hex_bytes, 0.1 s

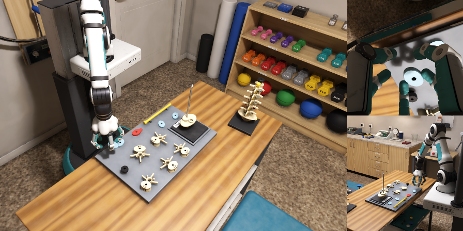R -212 833 712, -1 100 0, 92 1 -39, 56, tips 0 -35 146, 33 -11 146, 23 28 147, -23 28 147, -33 -10 146. Base. Camera 921, 6 68 73, 100 -8 0

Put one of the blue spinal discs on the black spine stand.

8A88A274780280A7289E78008008008008008007F280C80680D80C802800800800800800800
